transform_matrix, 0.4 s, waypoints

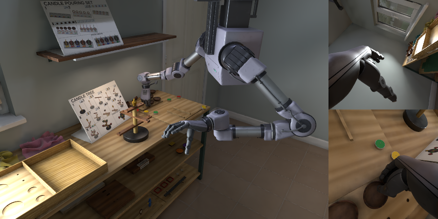R 379 -616 39, -17 -39 -90, 21 88 -42, 17, tips 15 31 124, 22 63 125, 5 62 125, -11 40 66, -27 38 59. L 314 365 309, 59 53 -61, -77 13 -62, 96, tips 15 12 123, 26 -105 124, 5 -106 125, -16 -106 122, -40 -102 103. Base. Camera 451 1150 851, -10 -89 -44, -99 10 1
right matrix: -0.964 0.206 -0.170 0.379 0.258 0.884 -0.391 -0.616 0.069 -0.420 -0.905 0.039; gripper: 0.017; thumb: 0.015 0.031 0.124; index: 0.022 0.063 0.125; middle: 0.005 0.062 0.125; ring: -0.011 0.040 0.066; little: -0.027 0.038 0.059
left matrix: 0.253 -0.770 0.586 0.314 -0.836 0.132 0.533 0.365 -0.488 -0.624 -0.610 0.309; gripper: 0.096; thumb: 0.015 0.012 0.123; index: 0.026 -0.105 0.124; middle: 0.005 -0.106 0.125; ring: -0.016 -0.106 0.122; little: -0.040 -0.102 0.103
base: 0.000 0.000 0.000

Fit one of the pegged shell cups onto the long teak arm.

right matrix: -0.963 0.206 -0.171 0.378 0.259 0.883 -0.393 -0.616 0.070 -0.423 -0.904 0.039; gripper: 0.004; thumb: 0.015 0.039 0.124; index: 0.022 0.058 0.125; middle: 0.005 0.055 0.125
